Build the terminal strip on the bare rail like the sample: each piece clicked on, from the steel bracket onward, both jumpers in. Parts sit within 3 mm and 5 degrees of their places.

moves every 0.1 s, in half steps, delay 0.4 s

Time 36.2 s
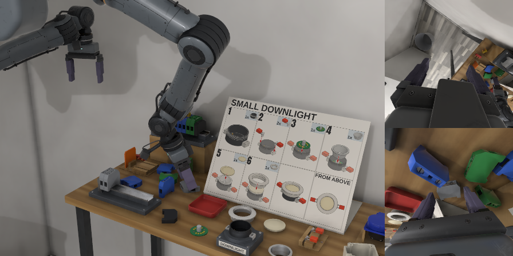C521 R496674579533594510471500596070e505555521 L408614654500600500598500479094e341587601

R500500500500500500460
R500500500500502500490
R500500500500502500490
R500500500500500500490e491508486
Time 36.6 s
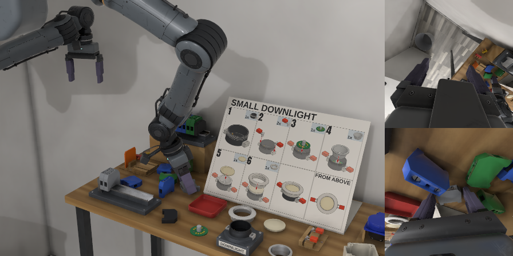C521 R496677579533594510471501596060e504557521 L408614654500600500598500479094e341587601

Re482514470
R498500501e475520464
Re471522463
Re468522462
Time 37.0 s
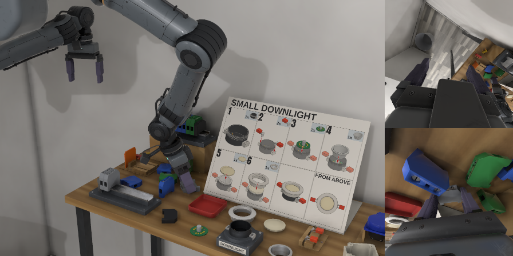C521 R496677579533594509471501596055e504557521 L408614654500600500598500479094e341587601

Re465524463
Re460526463
Re456526464
R500500500502500499500e455526466
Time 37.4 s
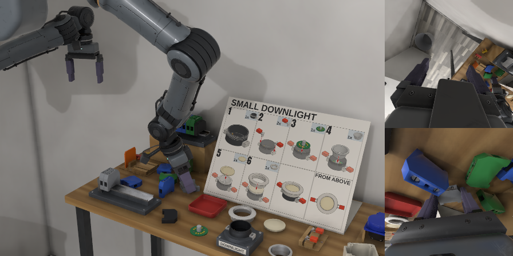C521 R496677579533594509471501596055e499561514 L408614654500600500598500479094e341587601

R500490500503500501500e465516472
R496476499501500504500e492496482
R482452497501502515500e499484479
R463430491504506530500e486484465
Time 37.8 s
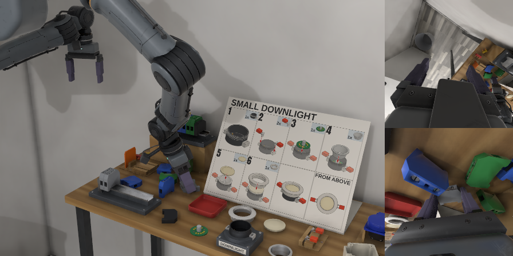C521 R496677579533594509471501596055e490567506 L408614654500600500598500479094e341587601

R446416484506510544500e481486462
R436408479506512555500e495480472
R431412477504514562500
R426426474503518565500
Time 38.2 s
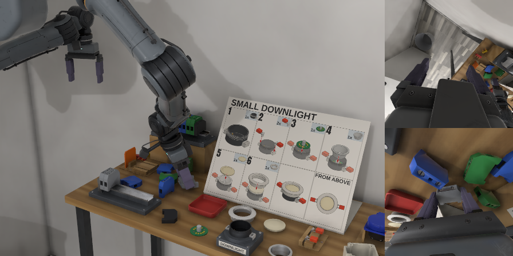C521 R495671579528595510472498596055e486567500 L408614654500600500598500479094e341587601

R422446475503522566500
R423464477503524566500e497480480
R426480480503526566500e494488483
R430494481503530566500e478508486
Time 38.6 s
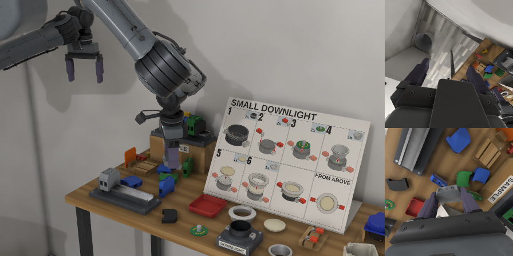C521 R482652575491599515484484597055e484562493 L408614654500600500598500479094e341587601

R429516484503532566500e478516492
R433536482503532565500e476528504
R442550484503534560500e466548518
R445562487501534554500e466558532
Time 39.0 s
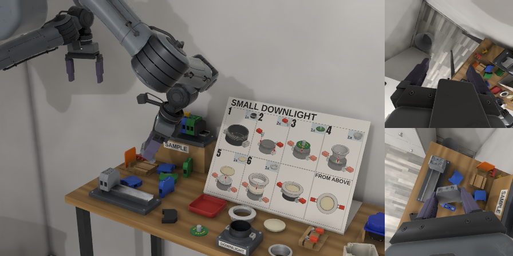C521 R465643569449583523511480597055e482559489 L408614654500600500598500479094e341587601

R455560492501524542500e489546542
R473546501501512521500e503526533
R492526503
R498510501
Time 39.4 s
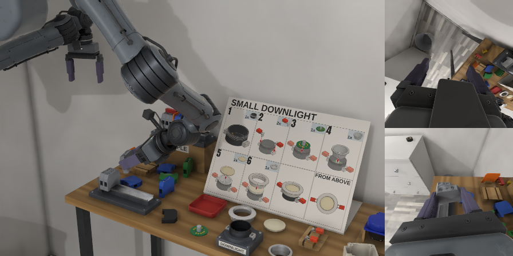C521 R451650566424550541543491590055e476566489 L408614654500600500598500479094e341587601

hold
hold
hold
R500500500
